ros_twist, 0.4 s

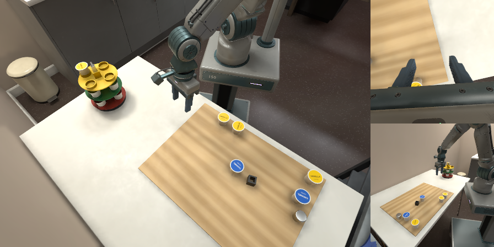R 441 -136 197, 8 -6 -100, -61 -79 0, 60. Base. Camera 862 5 743, -52 -16 -84, -26 97 -3

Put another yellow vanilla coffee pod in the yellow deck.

twist: {linear: {x: 0.045, y: 0.227, z: -0.033}, angular: {x: -0.04, y: -0.05, z: 0.04}}
gripper: {position: 0.060}
cmd_vel: {linear: {x: 0.000, y: 0.000}, angular: {z: 0.000}}
